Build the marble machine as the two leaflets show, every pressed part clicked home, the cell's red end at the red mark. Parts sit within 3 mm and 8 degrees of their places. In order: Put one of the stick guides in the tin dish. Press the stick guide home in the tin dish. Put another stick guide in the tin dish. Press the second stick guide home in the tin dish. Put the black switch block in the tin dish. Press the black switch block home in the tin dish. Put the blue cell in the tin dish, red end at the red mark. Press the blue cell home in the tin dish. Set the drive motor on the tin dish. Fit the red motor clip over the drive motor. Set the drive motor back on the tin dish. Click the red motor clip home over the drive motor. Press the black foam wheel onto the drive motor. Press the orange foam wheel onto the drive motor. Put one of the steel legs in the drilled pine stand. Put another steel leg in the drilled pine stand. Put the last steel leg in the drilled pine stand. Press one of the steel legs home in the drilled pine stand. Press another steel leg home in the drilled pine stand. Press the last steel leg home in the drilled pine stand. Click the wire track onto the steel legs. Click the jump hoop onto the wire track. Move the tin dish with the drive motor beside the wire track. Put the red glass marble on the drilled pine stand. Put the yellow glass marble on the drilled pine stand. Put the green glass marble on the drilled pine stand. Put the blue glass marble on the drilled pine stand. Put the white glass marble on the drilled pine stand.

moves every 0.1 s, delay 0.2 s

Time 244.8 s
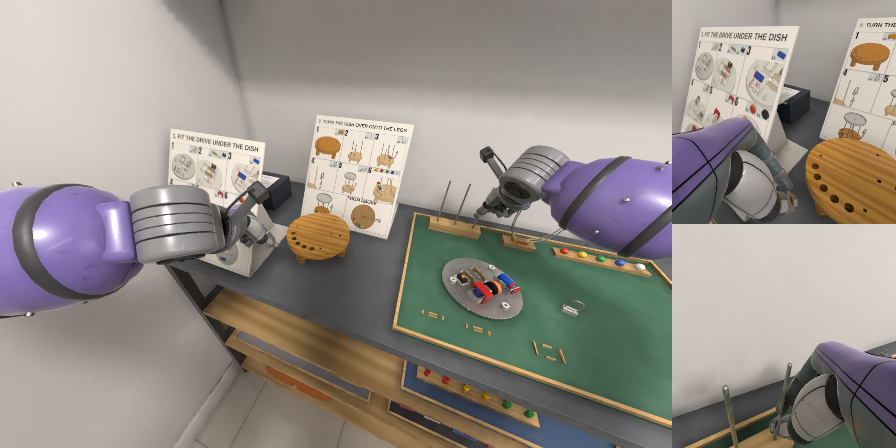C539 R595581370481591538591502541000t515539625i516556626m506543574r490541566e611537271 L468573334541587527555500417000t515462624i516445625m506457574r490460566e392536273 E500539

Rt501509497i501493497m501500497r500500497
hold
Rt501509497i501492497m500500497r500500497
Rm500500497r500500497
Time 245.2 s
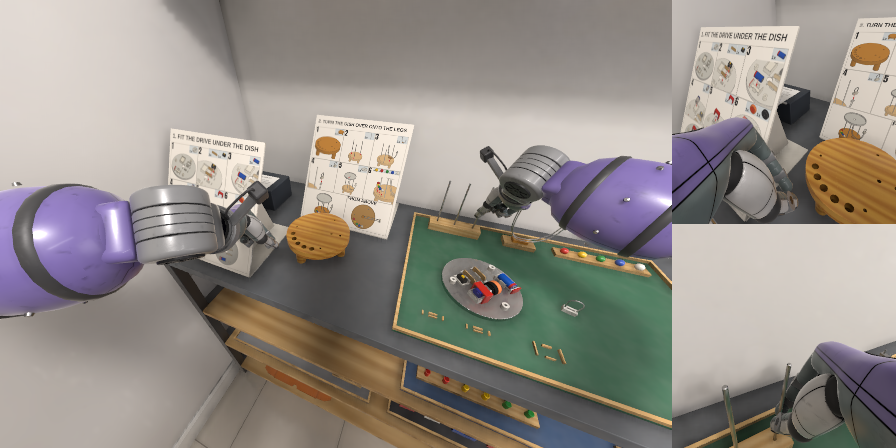C539 R595581370481591538591502541000t515540625i516555625m506543573r490541564e611537271 L468573334541587527555500417000t515462624i516445625m506457574r490460566e392536273 E500539

Rm500500497r500500497
hold
R500499500m500500497r500500497
R500493500
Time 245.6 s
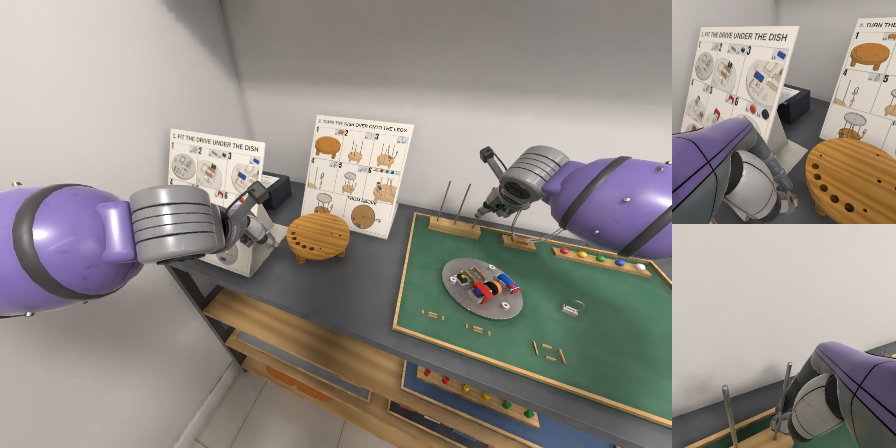C539 R595581370481591538591502541000t515541624i516555625m506543569r490541560e611537271 L468573334541587527555500417000t515462624i516445625m506457574r490460566e392536273 E500539

R500487499501500499500
R499483497m500501498r500501499e502490499
R497479494501500499500
R493476484
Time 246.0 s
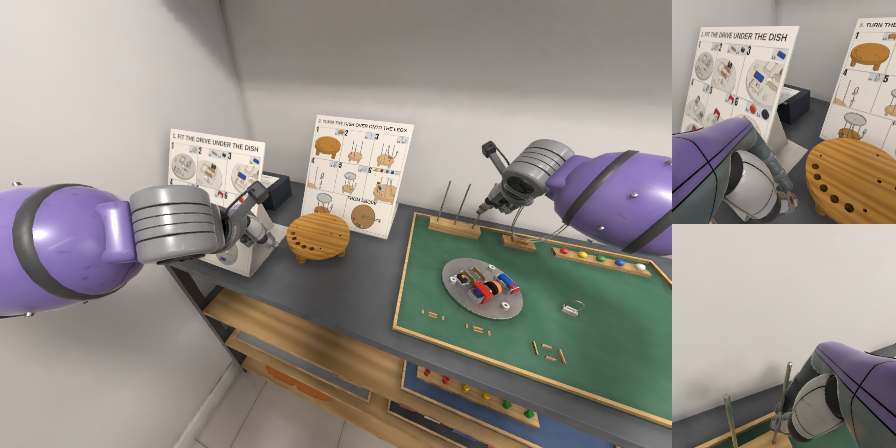C539 R595576369482590539591501541000t515541624i516555625m506544566r490541558e612534271 L468573334541587527555500417000t515462624i516445625m506457574r490460566e392536273 E500539

R489476473
R486472470499499500500
R482471474499497500500
R472481486500491500500
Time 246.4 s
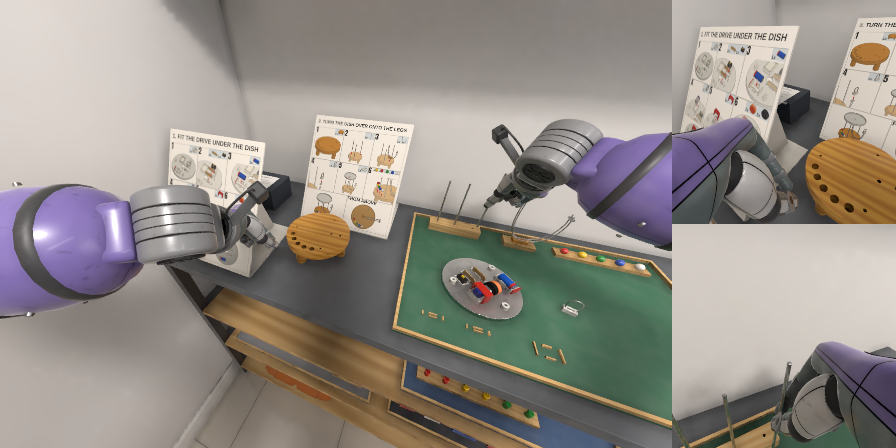C539 R591565360482590539591500541000t515541624i516555625m506545565r490542558e615531266 L468573334542587527555500416000t515462624i516445625m506457574r490460566e392536273 E500539

R463493497500485500500
R447500503500478500500e493499511
R435500505500473500500e488499518
R429500505501471500500e485500521
